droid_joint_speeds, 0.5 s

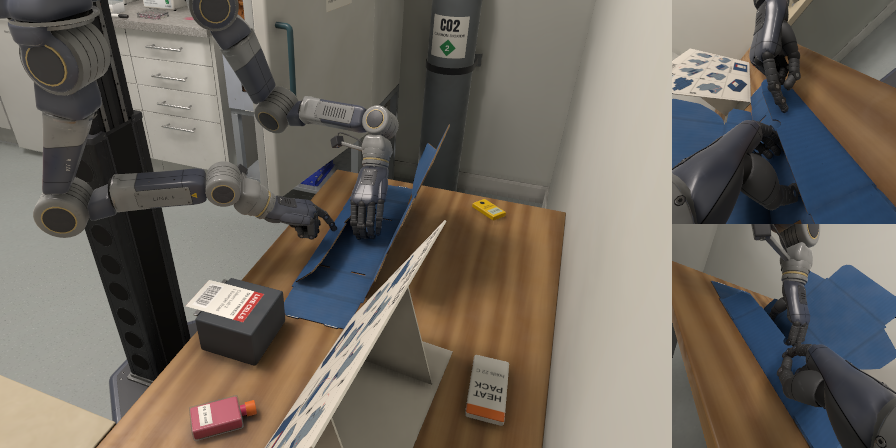R joints -12 -14 -18 104 3 -40 -9, 379 15 830, 21 15 -97, 80 55 26, 0, tips 33 78 95, 29 108 122, 5 40 64, -10 38 59, -22 38 55. L joints 39 28 -52 74 58 -81 -85, 472 132 817, 12 0 -99, 0 100 0, 53, tips 13 -14 124, 19 -85 125, 4 -79 125, -12 -81 122, -27 -83 109. Torso joints 642. Base. Camera 792 -844 1507, -31 77 -56, 93 37 -1

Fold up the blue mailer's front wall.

[-0.06, -0.05, 0.38, 0.32, 0.66, -0.63, -0.87, 1.00, 0.000, 0.000, 0.000, 0.001, 0.002, 0.000, 0.000, 0.000, 0.000, 0.000, 0.000, 0.000, 0.000, 0.000, 0.000, 0.00, 0.00, 0.00, 0.00, 0.00, 0.00, 0.00, 0.61, 0.000, 0.002, 0.000, 0.000, 0.000, 0.000, 0.000, 0.000, 0.000, 0.000, 0.000, 0.000, 0.000, 0.000, 0.000, 0.000, 0.000, 0.000, 0.000]
